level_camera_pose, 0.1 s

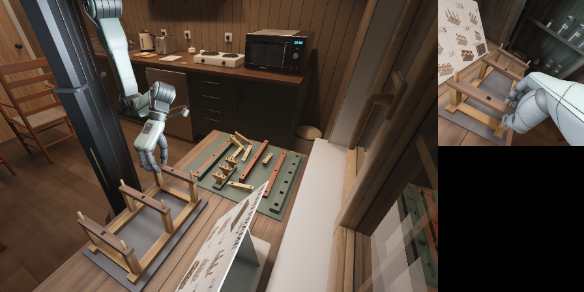R -229 491 584, 10 99 -7, -53 0 -85, 20, tips 19 34 149, 32 73 151, 10 74 150, -13 46 71. Base. Camera 594, -1 57 82, 100 2 0
R443623396510599493447500415020t500500500i500500500m500500500r500500500 B500500500

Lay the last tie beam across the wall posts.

R443623396510599493447500415026t500496500i500505500m500505500
